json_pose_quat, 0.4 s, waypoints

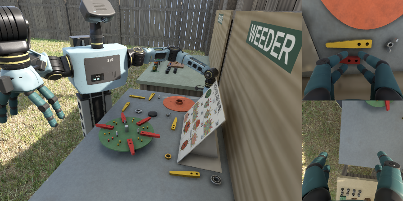R 525 -356 359, 0 0 -100, 64 77 -1, 112, tips 19 -66 131, 19 66 131, -19 66 131, -19 -66 131. L 381 597 46, 3 2 -100, -58 81 0, 21, tips 18 19 131, 19 -18 131, -19 -20 132, -19 19 132. Base. Camera 1018 -340 619, -71 53 -46, 58 81 3
{"right": {"position": [0.525, -0.356, 0.359], "rotation": [0.002, -0.341, -0.940, 0.002], "gripper": 0.112, "thumb": [0.019, -0.066, 0.131], "index": [0.019, 0.066, 0.131], "middle": [-0.019, 0.066, 0.131], "ring": [-0.019, -0.066, 0.131]}, "left": {"position": [0.381, 0.597, 0.046], "rotation": [0.017, -0.304, 0.952, 0.005], "gripper": 0.021, "thumb": [0.018, 0.019, 0.131], "index": [0.019, -0.018, 0.131], "middle": [-0.019, -0.020, 0.132], "ring": [-0.019, 0.019, 0.132]}, "base": [0.000, 0.000, 0.000]}

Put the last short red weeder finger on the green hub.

{"right": {"position": [0.524, -0.356, 0.359], "rotation": [0.002, -0.341, -0.940, 0.001]}, "left": {"position": [0.380, 0.596, 0.059], "rotation": [0.016, -0.304, 0.952, 0.005], "gripper": 0.034, "thumb": [0.018, 0.025, 0.131], "index": [0.019, -0.025, 0.131], "middle": [-0.019, -0.025, 0.131], "ring": [-0.019, 0.025, 0.132]}}
